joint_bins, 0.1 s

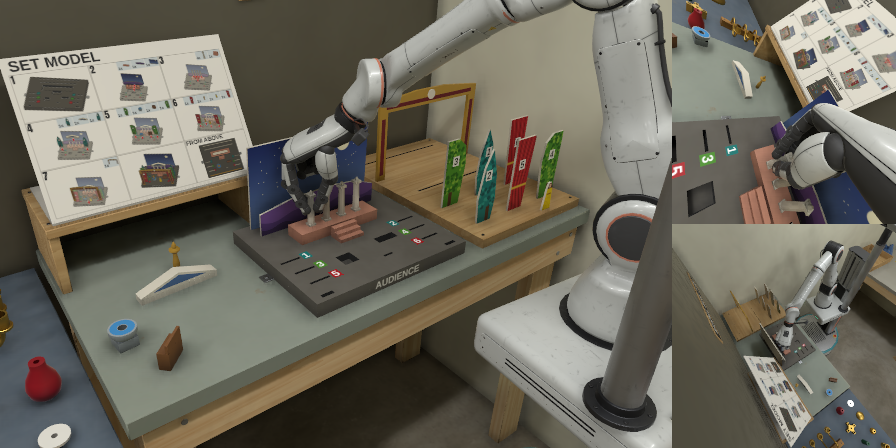R joints -22 14 113 26 25 -61, 594 270 905, 7 -8 -99, 67 74 -1, 1, tips 21 53 177, 34 74 178, 8 76 177, -14 61 80, -31 59 72. Torso joints 456. Base. Camera -344 761 1436, 76 -44 -48, -50 -86 1

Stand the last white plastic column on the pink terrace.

128 128 128 128 128 128 0 128 124 129 129 129 129 128 130 129 128 128 128 128 128 128 128 128 128 128
